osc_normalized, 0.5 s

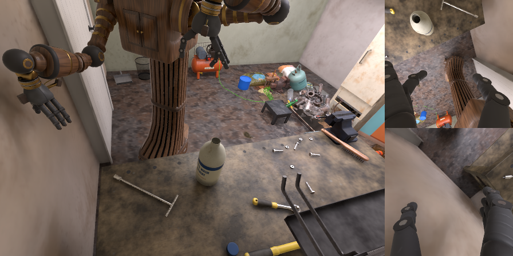R 681 -79 233, 0 0 -100, 0 100 0, 126, tips 0 -75 145, 23 74 147, 0 74 147, -23 74 147. L 370 410 494, 6 -12 -99, 23 -96 13, 93, tips 0 58 145, 23 -103 129, 0 -52 147, -23 -103 129. Camera 984 655 790, -67 -26 -70, -43 90 8

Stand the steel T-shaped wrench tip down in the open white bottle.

[0.000, 0.000, 0.000, 0.000, 0.000, 0.000, -1.00, 0.000, 0.000, 0.000, 0.000, 0.000, 0.000, 0.000, 0.000, 0.000, 0.000, 0.000, 0.000, 0.445, 0.135, -0.399, -0.168, -0.082, 0.380, 0.09, 0.000, -0.071, -0.014, 0.000, 0.000, 0.000, 0.000, 0.114, -0.103, 0.000, 0.000, 0.000]
